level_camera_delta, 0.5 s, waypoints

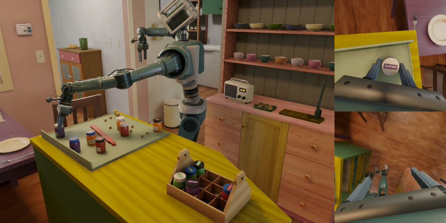R -193 323 2072, 0 100 0, 22 0 97, 110. L -587 548 1301, -33 93 -17, -45 0 89, 48. Base. Camera 624, 0 34 94, 100 1 0

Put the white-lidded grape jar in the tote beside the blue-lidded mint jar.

R500500500 L500489499500500500484 B500500500
